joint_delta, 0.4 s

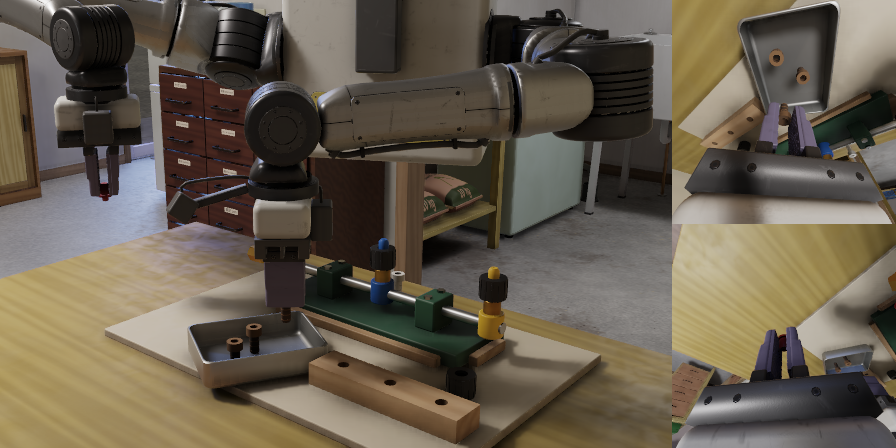R joints 124 58 -123 126 -77 78 -146, 413 -274 156, 0 0 -100, -45 89 0, 10. L joints 92 14 -95 85 -87 86 -4, 543 -4 92, -1 0 -100, -97 -25 0, 16. Torso joints 562. Base. Camera 1335 248 417, -93 -23 -29, -24 97 0

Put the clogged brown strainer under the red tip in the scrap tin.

R500500500500500500500499 L496497496500492494500498 B500500500
